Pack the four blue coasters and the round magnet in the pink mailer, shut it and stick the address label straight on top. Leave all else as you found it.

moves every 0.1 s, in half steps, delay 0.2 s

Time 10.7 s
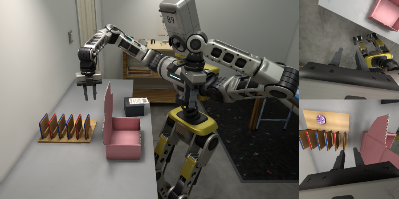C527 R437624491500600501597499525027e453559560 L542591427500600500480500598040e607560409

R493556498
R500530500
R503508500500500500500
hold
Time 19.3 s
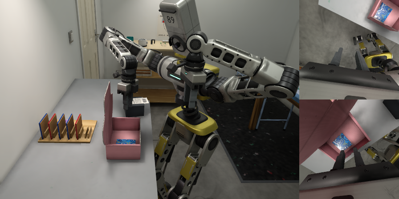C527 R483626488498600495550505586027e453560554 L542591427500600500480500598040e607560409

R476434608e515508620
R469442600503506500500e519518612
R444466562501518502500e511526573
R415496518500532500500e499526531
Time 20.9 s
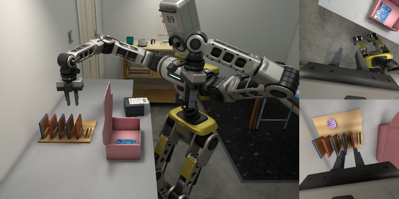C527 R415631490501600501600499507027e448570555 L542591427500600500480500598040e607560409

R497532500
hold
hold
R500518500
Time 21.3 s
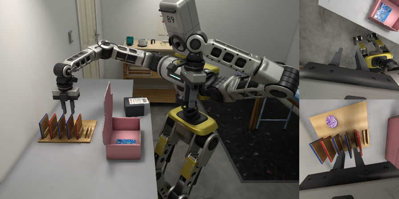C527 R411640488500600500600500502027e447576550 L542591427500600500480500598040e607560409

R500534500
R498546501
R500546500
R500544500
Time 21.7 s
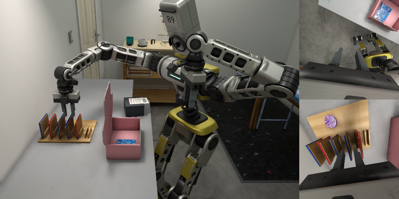C527 R411645488500600500600500502027e446578550 L542591427500600500480500598040e607560409

R500536500
R500520500
R500506500
hold
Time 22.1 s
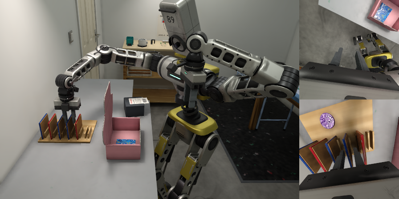C527 R411654488500600500600500502027e445582549 L542591427500600500480500598040e607560409

R500500500500500500473
hold
hold
hold
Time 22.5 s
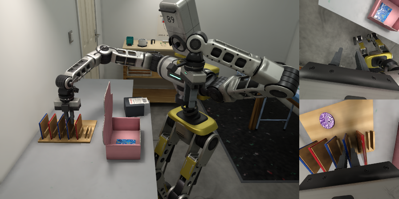C527 R411654488500600500600500502007e445583549 L542591427500600500480500598040e607560409

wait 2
R500474500
R500446500
R500416500
R500398500e512452503
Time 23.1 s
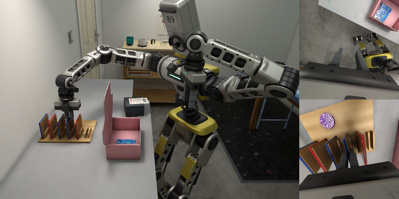C527 R411652488500600500600500502008e445582550 L541591427500600500480500598040e607560409

R501388502500498500500e516448500
R511390507500496500500e516452508
R542404528500482500500e513454543
R571420551500468500500e513456579
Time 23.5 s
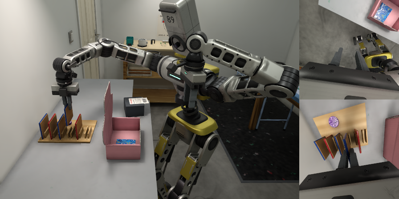C527 R411631488500600500600500502008e448572550 L542591427500600500480500598040e607560409

R587428566500462500500e516464592
R594432568500460497500e520474591
R596434567500458497500e524480583
R599436565502454499500
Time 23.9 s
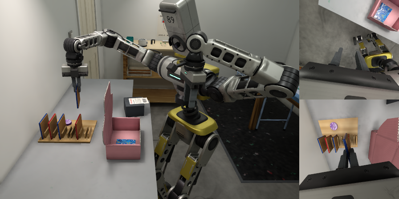C527 R424612498499600500597501522008e451563565 L542591427500600500480500598040e607560409

R610448553502448499500
R621464537502442499500
R627484520502436499500
R626500498499432498500e509484498
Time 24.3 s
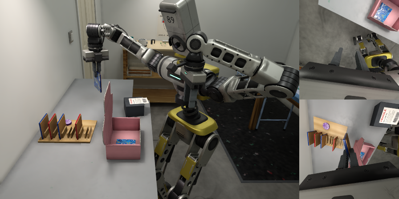C527 R447599512499600499584501555008e456560582 L542591427500600500480500598040e607560409

R605526466496434501500e499482470
R579552433491440502500e488488443
R550572408487450500500e479500425
R527580392483458501500e476512414
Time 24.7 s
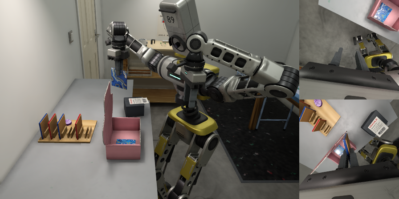C527 R472599511498600498548503588008e458557581 L542591428500600500480500598040e607560409

R518584387481460502500e477522409
R516586391480464503500e479530415
R510592406468472505500e476544447
R505598425456478502500e473558485
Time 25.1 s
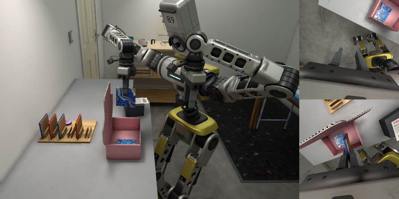C527 R480615490499599487515513598008e453559563 L542591427500600500480500598040e607560409

R500592454447486501500e471568525
R496582475446494499500
R499566488453498499500
R501550494463500498500
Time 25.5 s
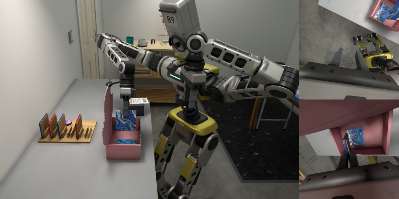C527 R481636474500591459499541591008e448570558 L542591427500600500480500598040e607560409

R502528499479500499500
hold
hold
R502500499
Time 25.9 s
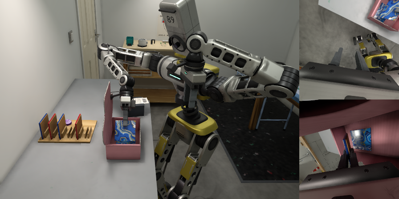C527 R480647472501577436498564577008e445584567 L542591427500600500480500598040e607560409

R502502499
R499512498
R499524498
R500530497
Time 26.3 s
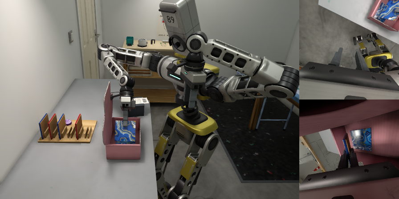C527 R481647472501577436498564577008e445585567 L542591427500600500480500598040e607560409

R500532497
R500530497
R500526497500500500518
R502516499
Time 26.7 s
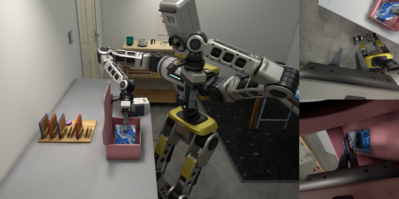C527 R481653471501577436498564577008e444589565 L542591427500600500480500598040e607560409

R500506500
hold
R500500500500500500530
R500502500
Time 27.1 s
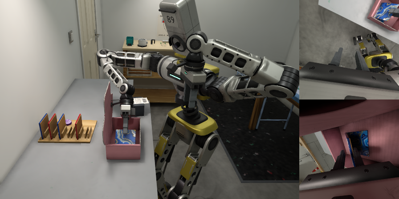C527 R481657471501577436498564577026e444592564 L542591427500600500480500598040e607560409

hold
hold
R500500500500500500530
R500502500
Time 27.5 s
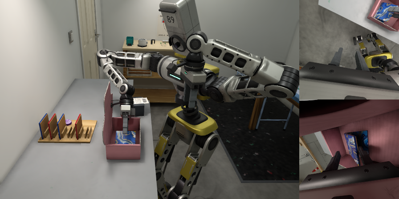C527 R481657471501577436498564577056e444592564 L542591427500600500480500598040e607560409

R500504503500500500525e500496500
R500506503
R501504504
R500504503
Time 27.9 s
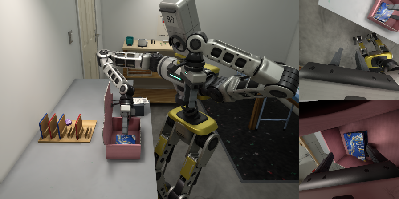C527 R481658471501577436498564577110e444592564 L542591427500600500480500598040e607560409

hold
R500500500
hold
hold
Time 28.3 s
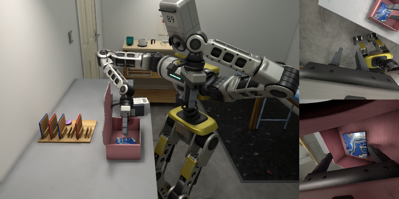C527 R481658472501577436498564577110e444592565 L542591427500600500480500598040e607560409

R499502506510500500500
R500504513520500500491
R500496516526500500500
R500482516528502501465
R498456514528504501500
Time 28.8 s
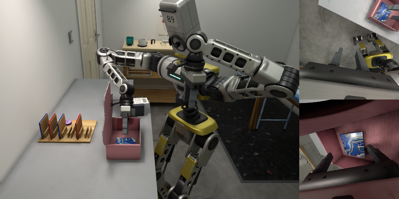C527 R481659473501583444498556583101e444589562 L542591427500600500480500598040e607560409

R501432514529510498483
R506422521532528492500e521426478
R510424525535546490482e525430473
R511426530537554489500e526440475
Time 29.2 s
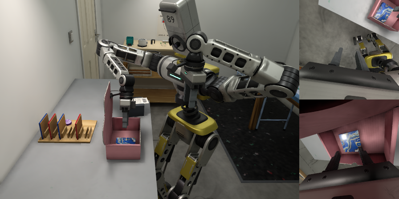C527 R480647477499593463505537593056e446577557 L542591427500600500480500598040e607560409

R510426535536558487489e525448483
R505420552531558488500e523452513
R497412574525556490500e520458545
R486412590516546495500e516470582
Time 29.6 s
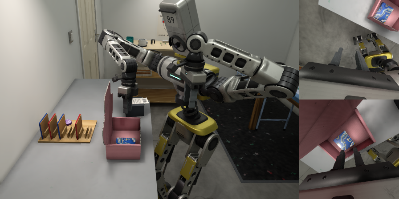C527 R483631484498599490545510589027e451563553 L542591427500600500480500598040e607560409

R478420598506536498500e516486604
R463432592502532499500e517504609
R446446578502534499500
R419480536503534500500
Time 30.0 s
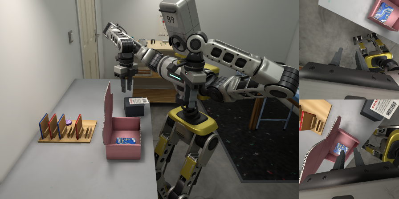C527 R479612504500600499571501570027e455556569 L542591427500600500480500598040e607560409

R394516494501532502500
R381536469501532502500e481520479
R378542461501530502500e482514464
R378544458501530502500e480516455
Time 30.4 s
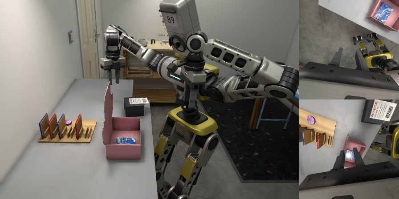C527 R460609509501600500586500551027e456561581 L542591427500600500480500598040e607560409

R378546458500530503500e479518448
R377546459500530503500e480520439
R377546459500530503500e481524431
R379544460500530503500
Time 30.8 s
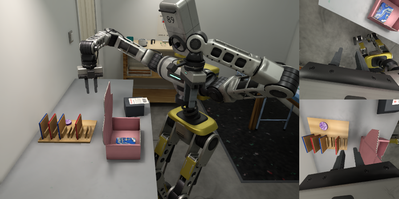C527 R435618500501600500595499531027e451564571 L542591427500600500480500598040e607560409

R384544462500528503500
R397554466500524503500
R415564473500520503500
R446564486500514503500
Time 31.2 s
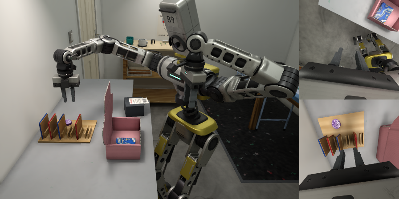C527 R410627491501600500600499510027e448570554 L542591427500600500480500598040e607560409

R478558497
R494538502
R498516501
hold
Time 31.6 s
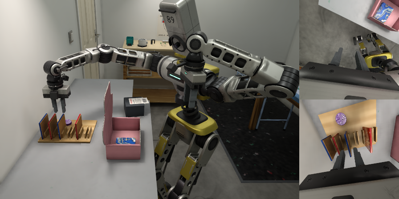C527 R401639488501600500600499502027e447580543 L542591427500600500480500598040e607560409

hold
R498518501
R498534501
R498544501
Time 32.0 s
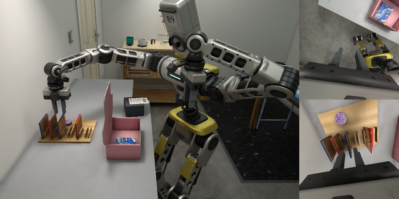C527 R401640488500600500600500502027e447580543 L542591427500600500480500598040e607560409

R500548500
R500544500
R500536500
R499520498
